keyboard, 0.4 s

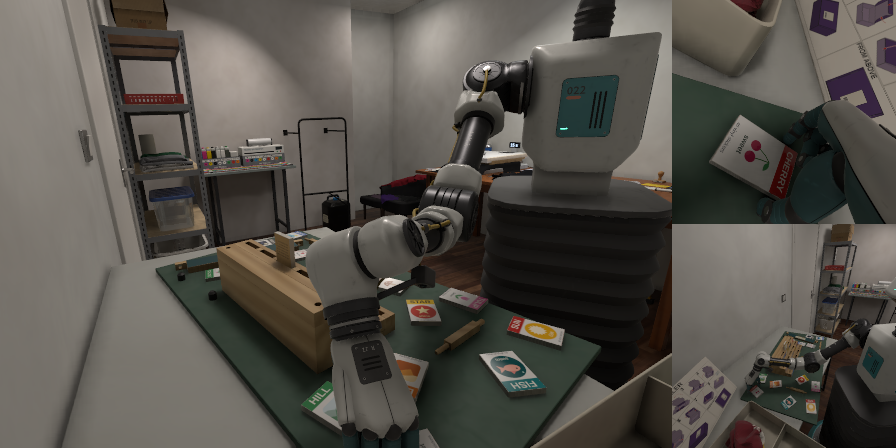R 44 361 294, 0 100 -1, 27 -1 -96, 42, tips 15 8 124, 15 87 126, 6 43 74, -10 40 66, -22 39 60. Base. Camera 387, -1 29 96, 100 4 0

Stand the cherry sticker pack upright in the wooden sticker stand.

> l1 x10 thumb 0 6 0 index 0 -11 0
